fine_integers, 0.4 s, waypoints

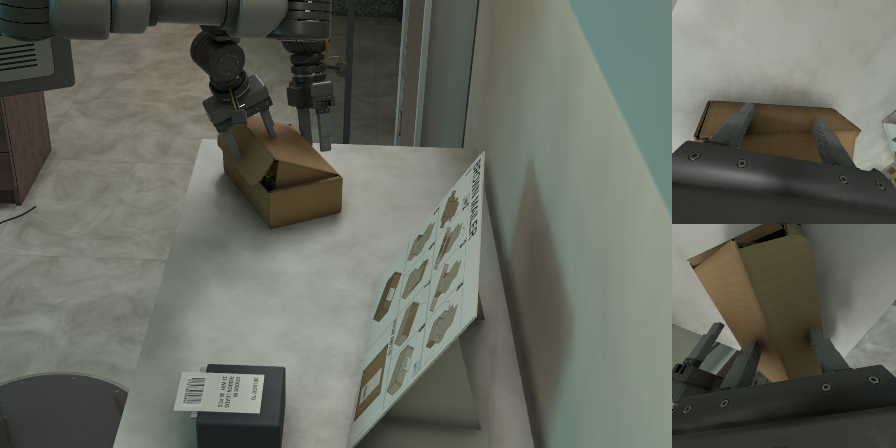R 462 -46 125, 35 14 -93, -94 1 -35, 64. L 605 -9 75, -3 -34 -94, 4 -94 34, 76. Base. Camera -102 -1604 1010, 36 76 -54, 91 -41 3
46181,-4620,12454,-19847,19477,-2110,6396,60497,-925,7458,27955,512,-475,7583,0,0,0

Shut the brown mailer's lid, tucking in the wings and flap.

46502,-4358,13167,-20176,19118,-2056,5437,59873,-1170,6686,27919,496,-437,7583,8,0,5
